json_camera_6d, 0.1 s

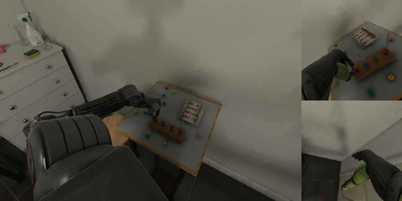R 513 177 164, 0 70 72, 78 -45 44, 96, tips 15 -12 123, 21 106 124, 4 106 125, -13 107 122, -28 104 102. L 23 74 708, 13 76 64, -59 58 -57, 6, tips 15 -31 124, 16 -60 125, 7 -44 68, -10 -41 61, -21 -40 55. Base. Head 51 46. Camera 635, 0 -70 -72
{"right": {"position": [0.513, 0.177, 0.164], "rotation": [-0.623, -0.560, 0.546, 0.782, -0.445, 0.436], "gripper": 0.096, "thumb": [0.015, -0.012, 0.123], "index": [0.021, 0.106, 0.124], "middle": [0.004, 0.106, 0.125], "ring": [-0.013, 0.107, 0.122], "little": [-0.028, 0.104, 0.102]}, "left": {"position": [0.023, 0.074, 0.708], "rotation": [0.800, 0.305, -0.517, -0.587, 0.579, -0.566], "gripper": 0.006, "thumb": [0.015, -0.031, 0.124], "index": [0.016, -0.060, 0.125], "middle": [0.007, -0.044, 0.068], "ring": [-0.010, -0.041, 0.061], "little": [-0.021, -0.040, 0.055]}, "base": [0.000, 0.000, 0.000], "head": [0.897, 0.797]}

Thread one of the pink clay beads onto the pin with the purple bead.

{"right": {"position": [0.513, 0.177, 0.164], "rotation": [-0.623, -0.561, 0.545, 0.782, -0.445, 0.437], "gripper": 0.096, "thumb": [0.015, -0.012, 0.123], "index": [0.021, 0.106, 0.124], "middle": [0.004, 0.106, 0.125], "ring": [-0.013, 0.107, 0.122], "little": [-0.028, 0.104, 0.102]}, "left": {"position": [0.023, 0.064, 0.698], "rotation": [0.800, 0.305, -0.517, -0.587, 0.579, -0.566], "gripper": 0.009, "thumb": [0.016, -0.028, 0.125], "index": [0.016, -0.063, 0.125], "middle": [0.007, -0.044, 0.067], "ring": [-0.010, -0.041, 0.061], "little": [-0.021, -0.040, 0.055]}, "base": [0.000, 0.000, 0.000], "head": [0.896, 0.797]}
